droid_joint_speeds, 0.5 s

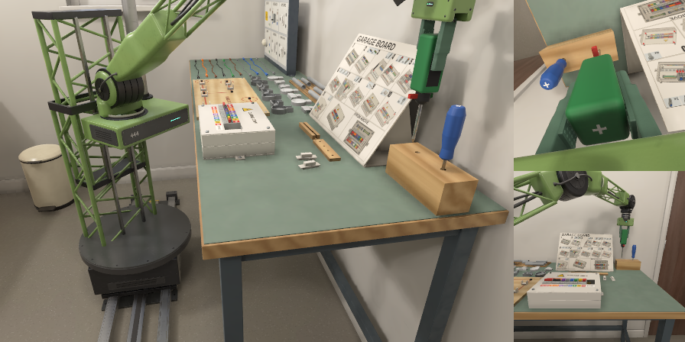R joints 3 52 42 0 87 -47, 1089 -50 248, 0 1 -100, -69 72 1, 41. Torso joints 558. Base. Camera 1187 -833 377, -48 76 -45, 84 54 0

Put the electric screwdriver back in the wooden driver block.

[0.00, 0.05, -0.07, 0.00, 0.02, 0.00, 0.69, 0.000, 0.000, 0.000, 0.000]
